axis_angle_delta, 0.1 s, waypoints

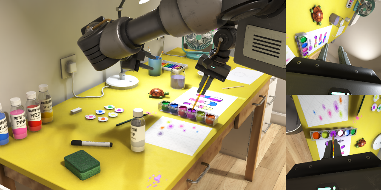R 428 -30 113, 28 18 -94, 79 52 34, 6. L 625 54 178, 5 -88 -47, 27 -44 86, 33. Camera -398 806 591, 75 -53 -40, -57 -82 1

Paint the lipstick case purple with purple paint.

right position: 0.1 -0.2 1.9; rotation: 0.90 -0.42 0.11 0.3; gripper: 0.0
left position: 0.0 -0.1 0.0; rotation: 0.47 -0.76 -0.46 0.4
